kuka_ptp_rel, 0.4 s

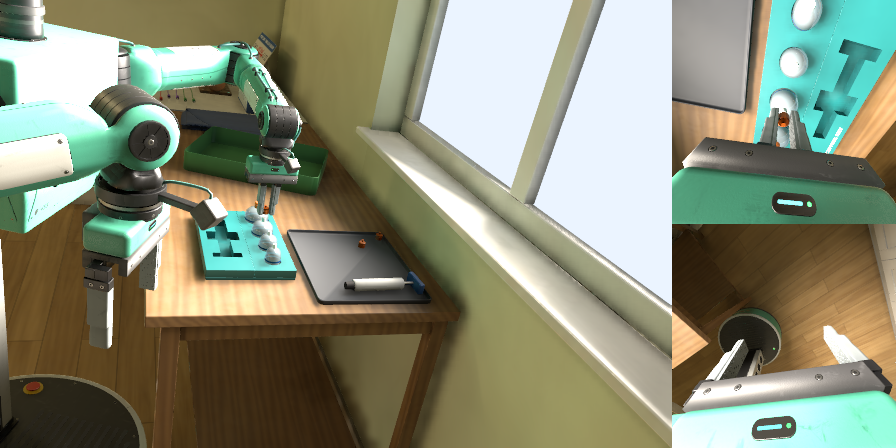R joints 132 79 -115 124 -74 99 -135, 422 -396 242, 0 0 -100, 0 -100 0, 110. L joints 95 64 -101 127 88 -84 -1, 448 284 89, -1 1 -100, -90 -44 0, 16. Torso joints 568. Base. Camera 652 -928 633, -3 91 -41, 98 11 18

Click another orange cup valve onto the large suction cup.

L: PTP_REL {A1 -0.59, A2 0.02, A3 -0.28, A4 0.10, A5 -0.71, A6 0.48, A7 0.15}
L: GRIP(0.0)
